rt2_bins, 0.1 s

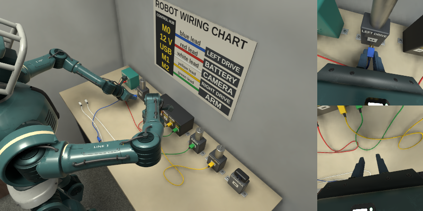R 502 -157 131, -2 -1 -100, 0 -100 1, 34. L 609 202 47, 70 0 -71, -1 -100 0, 17. Base. Camera 130 -699 954, 43 57 -70, 80 -60 0

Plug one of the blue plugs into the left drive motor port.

0 128 128 128 128 128 128 177 130 128 128 128 128 128 255 128 128 128
